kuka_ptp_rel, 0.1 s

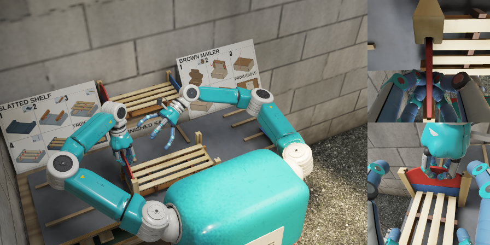R joints 91 33 -59 88 128 -52 105, 416 115 253, -25 85 -46, 64 -21 -74, 120, tips 0 -67 124, 66 0 124, 0 66 124, -66 0 124. L joints 103 67 -79 103 -58 99 12, 402 239 182, -25 1 -97, 65 -74 -17, 6, tips 0 10 123, 9 0 123, 0 -9 123, -11 0 123. Torso joints 350. Base. Camera -638 501 1293, 68 -33 -66, -45 -89 -2

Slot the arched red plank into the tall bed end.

R: PTP_REL {A1 0.48, A2 1.87, A3 -0.69, A4 1.25, A5 -1.37, A6 -2.06, A7 -1.08}
R: GRIP(101.1)
R: SET_thumb({thumb_x 0.0, thumb_y 1.4, thumb_z -0.4})
R: SET_index({index_x -2.2, index_y 0.0, index_z -0.3})
R: SET_middle({middle_x 0.0, middle_y -2.3, middle_z -0.3})
R: SET_ring({ring_x 2.6, ring_y 0.0, ring_z -0.3})
L: PTP_REL {A1 -0.02, A2 -0.03, A3 -0.01, A4 0.04, A5 -0.02, A6 -0.04, A7 0.05}
L: GRIP(7.4)
L: SET_thumb({thumb_x 0.0, thumb_y 2.3, thumb_z 0.7})
L: SET_index({index_x 2.3, index_y 0.0, index_z 0.6})
L: SET_middle({middle_x 0.0, middle_y -2.3, middle_z 0.6})
L: SET_ring({ring_x -2.3, ring_y 0.0, ring_z 0.7})
